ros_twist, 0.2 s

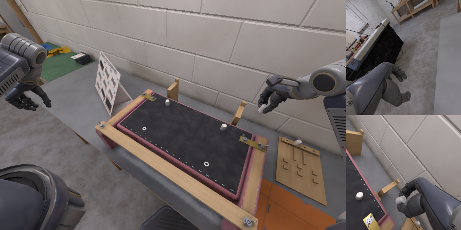R 521 -284 303, 0 0 -100, 100 -1 0, 15, tips 15 31 124, 24 61 125, 6 60 125, -10 43 56, -22 42 51. L 395 592 301, 0 -1 -100, 34 -94 1, 35, tips 14 -22 124, 24 -72 126, 6 -72 125, -10 -40 66, -22 -39 60. Base. Camera 111 14 659, 66 10 -75, 16 -99 0

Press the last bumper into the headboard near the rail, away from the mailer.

right_twist: {linear: {x: 0.000, y: 0.000, z: 0.000}, angular: {x: 0.00, y: 0.00, z: 0.00}}
right_gripper: {position: 0.000}
right_thumb: {thumb_x: 0.000, thumb_y: 0.000, thumb_z: 0.000}
right_index: {index_x: 0.000, index_y: 0.000, index_z: 0.000}
right_middle: {middle_x: 0.000, middle_y: 0.000, middle_z: 0.000}
right_ring: {ring_x: 0.000, ring_y: 0.000, ring_z: 0.000}
right_little: {little_x: 0.000, little_y: 0.000, little_z: 0.000}
left_twist: {linear: {x: -0.001, y: 0.000, z: 0.000}, angular: {x: 0.00, y: 0.00, z: 0.00}}
left_gripper: {position: 0.035}
left_thumb: {thumb_x: 0.000, thumb_y: 0.000, thumb_z: 0.000}
left_index: {index_x: 0.000, index_y: 0.000, index_z: 0.000}
left_middle: {middle_x: 0.000, middle_y: 0.000, middle_z: 0.000}
left_ring: {ring_x: 0.000, ring_y: 0.000, ring_z: 0.000}
left_little: {little_x: 0.000, little_y: 0.000, little_z: 0.000}
cmd_vel: {linear: {x: -0.004, y: -0.004}, angular: {z: -0.36}}
